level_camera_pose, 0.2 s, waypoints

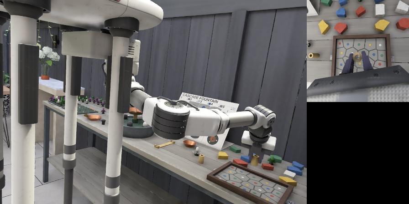R 449 330 815, 27 86 43, 85 0 -52, 24. Base. Camera 446, 2 17 98, 99 -11 0
R612583454527586543585500448024 B500500500

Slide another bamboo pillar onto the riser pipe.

R603579464522586545590500456001
